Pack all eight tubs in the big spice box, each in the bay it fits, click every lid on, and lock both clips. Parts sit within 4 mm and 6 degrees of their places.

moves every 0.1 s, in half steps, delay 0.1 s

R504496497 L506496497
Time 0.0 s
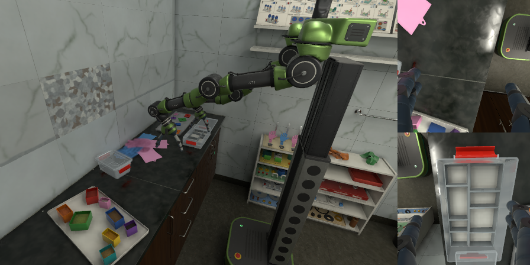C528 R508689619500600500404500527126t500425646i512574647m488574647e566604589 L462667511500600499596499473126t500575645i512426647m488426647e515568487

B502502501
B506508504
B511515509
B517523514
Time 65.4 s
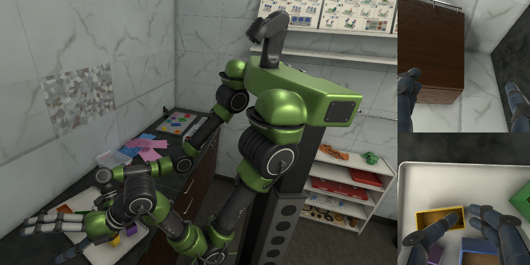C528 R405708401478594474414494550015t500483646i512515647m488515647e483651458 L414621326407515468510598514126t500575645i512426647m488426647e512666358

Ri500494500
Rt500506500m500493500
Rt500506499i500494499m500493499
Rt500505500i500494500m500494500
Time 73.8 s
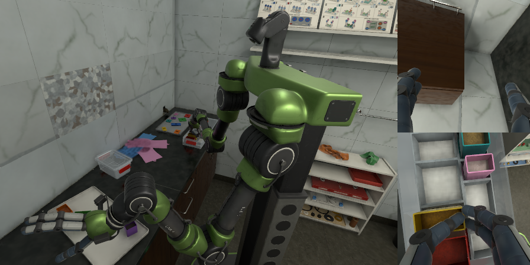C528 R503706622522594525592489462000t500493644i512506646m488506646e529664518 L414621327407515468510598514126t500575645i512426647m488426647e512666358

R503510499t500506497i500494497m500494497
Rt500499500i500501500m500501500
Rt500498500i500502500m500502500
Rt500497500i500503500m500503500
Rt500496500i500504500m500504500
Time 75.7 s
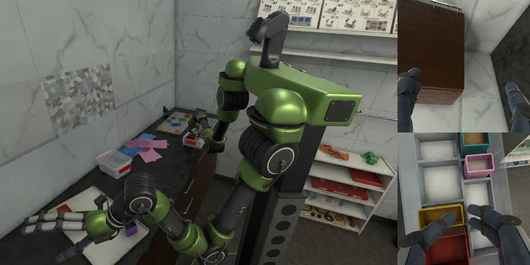C528 R502703620521594526592489463019t500479646i512514646m488515647e529664518 L414621327407515468510598514126t500575645i512426647m488426647e512666358

R453448397497462501500t500505499
R437464373497452501500
R431478360497448501500
R428490356495446502500
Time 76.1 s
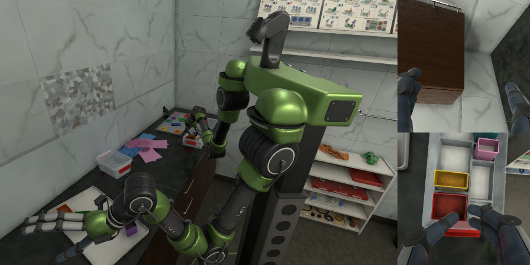C528 R494695603515594530598489485014t500484646i512514646m488515647e529668509 L414621327407514468510598514126t500575645i512426647m488426647e512666358

R426496355495444502500
R427500353495444502500
R429500354496444500500i500501500
R432500354496444500500
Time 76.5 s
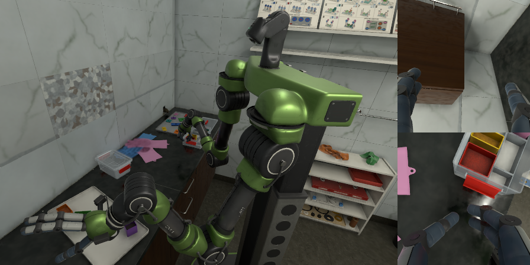C528 R481694578504595531598490518013t500484645i512514646m488515647e531671495 L414621327407515468510598514126t500575645i512426647m488426647e512666358

R433500352496444500500
R434500350493444501500
R434500350493444501500
R438500350494442499500
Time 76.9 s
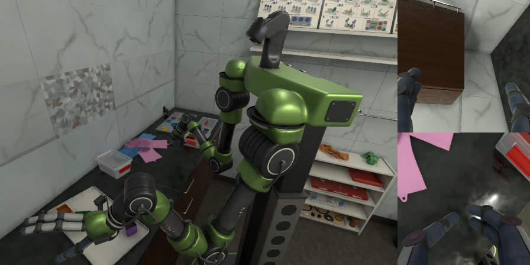C528 R469694553495596529587490549014t500484645i512515646m488515647e535672484 L414621327407515468510598514126t500575645i512426647m488426647e512666358

R439500348496442500500
R442500348496444500500
R444500347496444500500
R447500346494444499500
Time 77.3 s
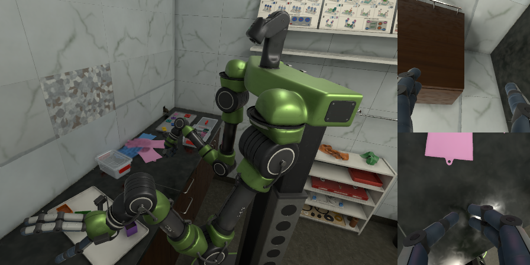C528 R458694527487596524565490575014t500484645i512515646m488515647e540673479 L414621326407515468510598514126t500575645i512426647m488426647e512666358

R447500346495444497500
R450500345495444497500
R453500344496444498500m500501500
R455502344496444498500
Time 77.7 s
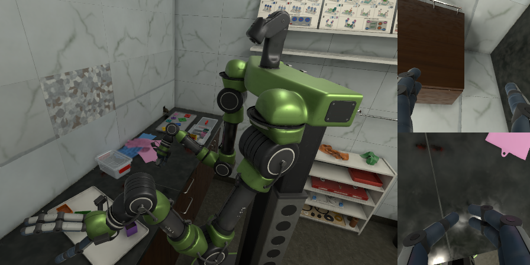C528 R449694500482597517537490592014t500484645i512515646m488515647e540673479 L414621326407515468510598514126t500575645i512426647m488426647e512666358

R456500342496446498500
R458500343495446497500
R459500341495446497500
R462500340495444497500
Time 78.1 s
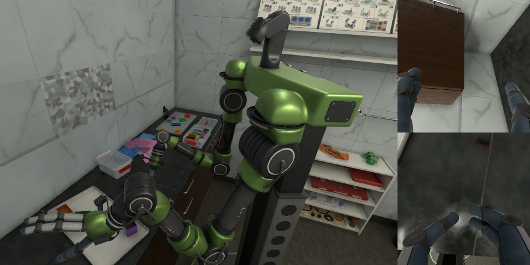C528 R441694473479597510506491599014t500484645i512515646m488515647e534672480 L414621326407515468510598514126t500575645i512426647m488426647e512666358

R462498340497444496500
R464500339497446496500
R464500339497446496500
R466506340497446496500
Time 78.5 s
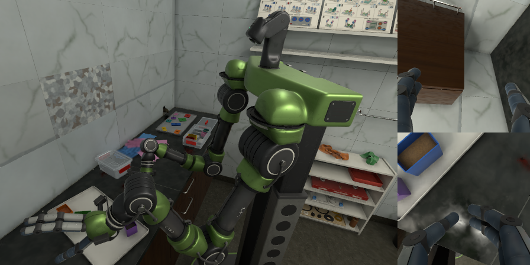C528 R435695446480598503474492596014t500484645i512515646m488515647e522671477 L414621326407515468510598514126t500575645i512426647m488426647e512666358

R466510345499448497500t500499500
R470520363498454499500
R474528388498462499500
R484532425498474499500
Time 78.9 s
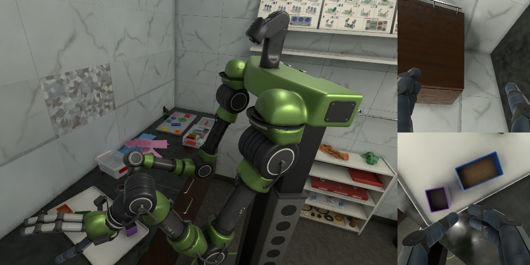C528 R430696423481598498449492586015t500483645i512515646m488515647e508667469 L414621326407515468510598514126t500575645i512426647m488426647e512666358

R491530459498484499500
R496520482
hold
hold
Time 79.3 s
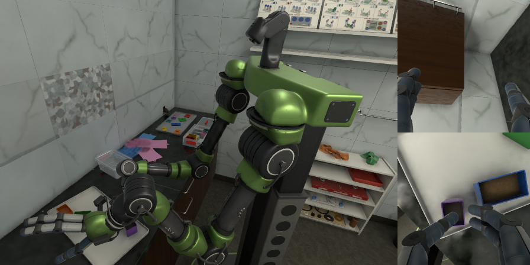C528 R427702412482598495439493579015t500483645i512515646m488515647e503664464 L414621326407515468510598514126t500575645i512426647m488426647e512666358

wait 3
R503498504
R502498505
hold
hold
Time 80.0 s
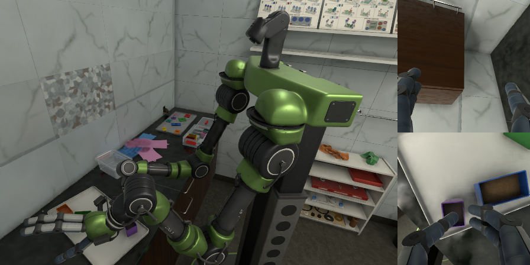C528 R427702412482598495439493579015t500483645i512515646m488515647e503664464 L414621326407515468510598514126t500575645i512426647m488426647e512666358

hold
R504512502500504500500
R505522503499506502500
R505532503
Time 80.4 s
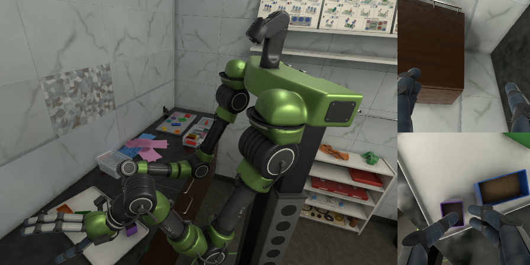C528 R427703413482598495440493579015t500483645i512515646m488515647e503664464 L414621326407515468510598514126t500575645i512426647m488426647e512666358

R503530504
R501522503
hold
hold
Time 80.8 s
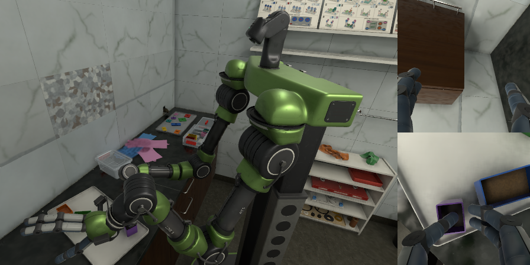C528 R428708413482598495441493580015t500483645i512515646m488515647e505665465 L414621326407515468510598514126t500575645i512426647m488426647e512666358

Rt500504500i500497500m500496500
R502500501i500496500m500495500
Rt500504500m500495500
Rt500504500i500496500m500495500
Rt500504500i500496500m500495500
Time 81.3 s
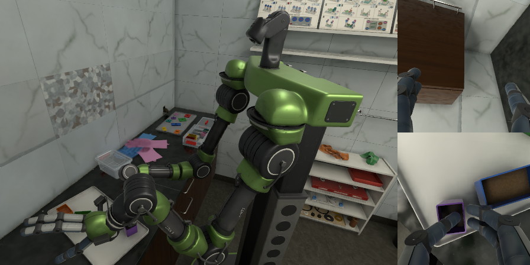C528 R428708413482598495441493580008t500487645i512512646m488512647e505665465 L414621326407515468510598514126t500575645i512426647m488426647e512666358

Rt500504500i500496500m500495500
Rt500504500i500496500m500495499
Rt500504500i500496500m500500499
Rt500504498i500497499m500495498
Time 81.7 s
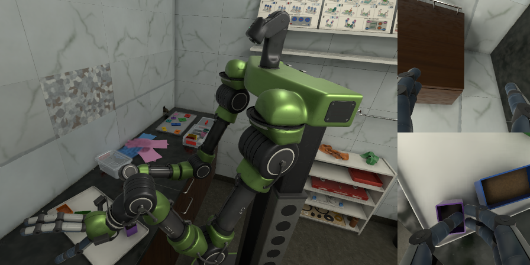C528 R427708413482598495441493580000t500491645i512508647m488508647e505665465 L414621326407515468510598514126t500575645i512426647m488426647e512666358

Rt500515492i500489494m500486494
Rt500524485i500480489m500478489
Rt500526483i500478488m500477487
hold
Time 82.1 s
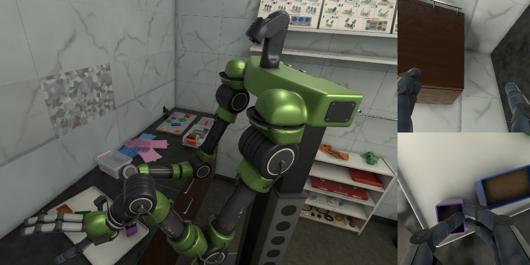C528 R428708413482598495441493580000t500493644i512507646m488506646e505665465 L414621326407515468510598514126t500575645i512426647m488426647e512666358

hold
R502490501m500477488
R502480501
R502464501
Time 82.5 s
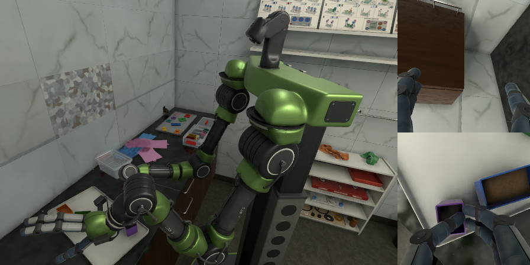C528 R428708413482598495441493580000t500494644i512507646m488506646e505665465 L414621326407515468510598514126t500575645i512426647m488426647e512666358

R502454501
R502460501
hold
hold
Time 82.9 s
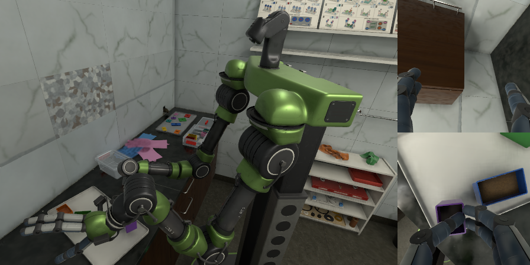C528 R428701413481598495441493580000t500494644i512507646m488506646e504665465 L414621326407515468510598514126t500575645i512426647m488426647e512666358

hold
hold
B499498499
B498492496
R503498504 B495484492
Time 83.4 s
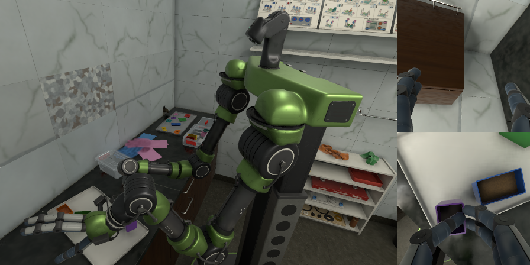C528 R428701413482598495441493580000t500494644i512507646m488506646e504665465 L414621327406515468510598515126t500575645i512426647m488426647e512666359

B492476487
B489468483
B486460479
B484453476
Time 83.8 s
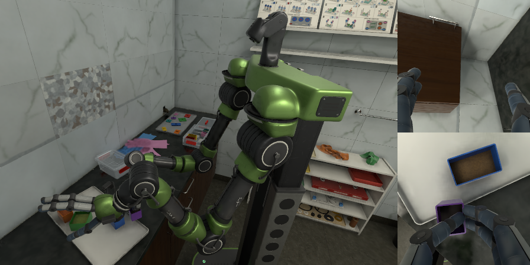C528 R430701431481598496445493583000t500494644i512507646m488506646e509665477 L413621345405515472511598514126t500575645i512426647m488426647e512666370

B482448473
B480443470
B479439468
B478436466
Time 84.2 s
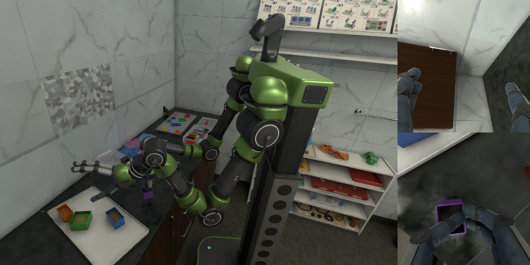C528 R438701466481598498452493587000t500494644i512507646m488506646e519665504 L414621382403515480512598513126t500575645i512426647m488426647e515666397

B477435465
Rt500524485i500478488 B476434465
B477434465
B477435466
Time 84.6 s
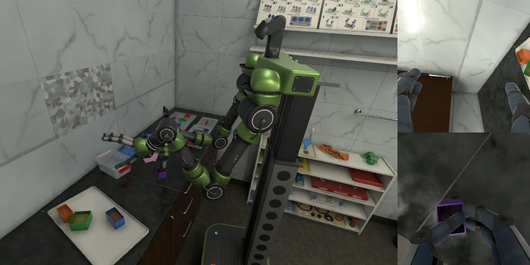C528 R452701508481598499461493592000t500494644i512507646m488506646e536665536 L419621427402515490513598512126t500575645i512426647m488426647e521666431

B478438467
B480442469
B482447472
B483452475
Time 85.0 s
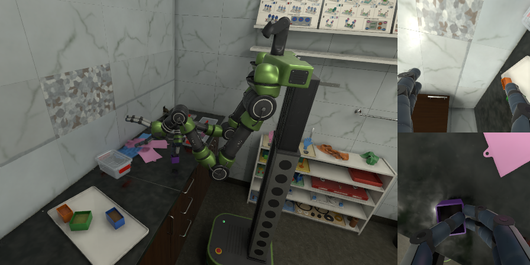C528 R468701545481598501470493595000t500494644i512507646m488506646e555665566 L428621468401514500514598510126t500575645i512426647m488426647e529666462

B485458478
B488465482
B491473486
B494481490
